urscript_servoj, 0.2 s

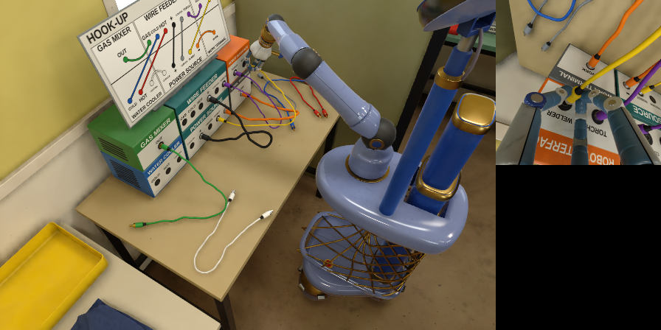R joints -13 50 -63 76 -115 -62 37, 675 -199 1009, 45 -2 -89, 4 100 0, 9, tips 0 -19 149, 5 8 147, -5 8 146. Torso joints 501. Base. Camera -32 928 1911, 36 -53 -76, -85 -52 -4
servoj([-0.2271, 0.8691, -1.0966, 1.3193, -2.0083, -1.0852, 0.6514])
rq_move(239)
set_thumb([0.000, -0.019, 0.149])
set_index([0.005, 0.008, 0.147])
set_middle([-0.005, 0.008, 0.146])
set_torso([0.501])
set_base([0.000, 0.000, 0.0000])

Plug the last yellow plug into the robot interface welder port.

servoj([-0.2050, 0.8937, -1.0901, 1.2648, -2.0090, -1.1051, 0.6834])
rq_move(182)
set_thumb([-0.002, 0.020, 0.124])
set_index([-0.024, -0.023, 0.111])
set_middle([0.028, -0.016, 0.111])
